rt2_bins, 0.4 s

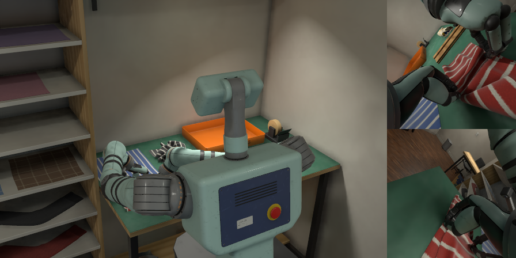R 505 56 13, 12 2 -99, 4 100 2, 0, tips 14 32 102, 17 45 103, 4 35 103. L 617 58 13, 0 -2 -100, 1 100 -2, 0, tips 14 -29 104, 17 -42 104, 4 -36 104. Base. Camera -784 619 1013, 78 -44 -44, -48 -87 2

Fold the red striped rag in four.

0 127 128 137 128 128 128 255 128 122 130 129 132 130 127 130 129 128 128 137 128 128 128 255 128 128 128 128 128 128 128 128 128 128 128 128
